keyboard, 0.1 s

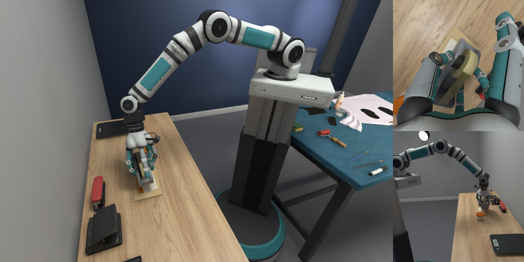R -197 553 596, 15 93 -35, -99 12 -11, 72, tips 0 -29 152, 95 -31 142, 23 35 154, -31 53 149, -46 -14 149. Camera 1595, 1 53 84, 100 -3 0

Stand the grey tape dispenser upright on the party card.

> d2 f5 w1 x15
